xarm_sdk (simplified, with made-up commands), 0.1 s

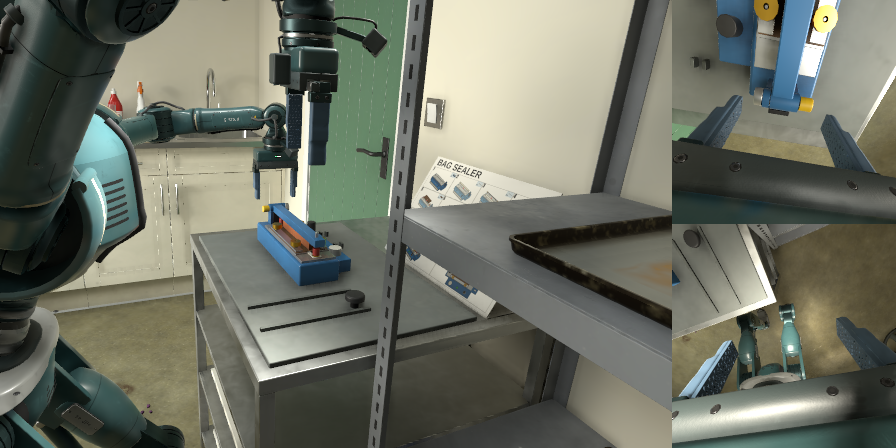R 379 -173 383, 0 0 -100, 0 -100 0, 110. L 466 453 153, 1 2 -100, -100 -8 -1, 88. Base. Camera 224 -765 481, 31 90 -31, 95 -31 5
right.set_servo_cartesian([379.3, -173.0, 383.2, -180.0, 0.0, 0.0])
right.set_gripper_position(850)
left.set_servo_cartesian([466.4, 452.9, 152.8, -179.3, 1.1, -85.1])
left.set_gripper_position(682)
base.move(0.0, 0.0, 0.0)

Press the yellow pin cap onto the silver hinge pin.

right.set_servo_cartesian([379.2, -172.9, 383.3, -180.0, 0.0, 0.0])
left.set_servo_cartesian([468.2, 452.5, 144.9, -180.4, 0.3, -82.6])
